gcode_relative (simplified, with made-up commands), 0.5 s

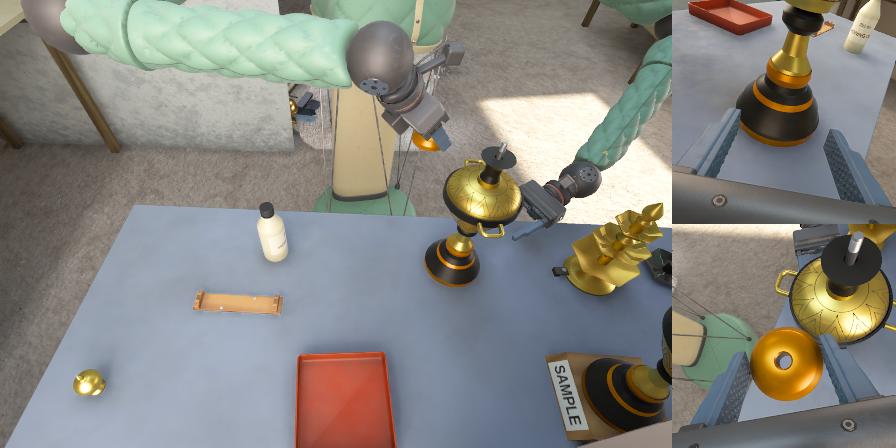R 631 -46 386, -24 56 -79, 92 38 -1, 60. L 634 198 96, 29 -91 -31, -95 -31 0, 73. Base. Camera 1137 -276 792, -62 7 -78, 12 99 0

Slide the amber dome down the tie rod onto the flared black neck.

T1 G91 G1 X19.4 Y72.8 Z22.8 A-0.2 B-0.2 C-6.8 S50.0
T2 G91 G1 X-0.1 Y0.4 Z0.0
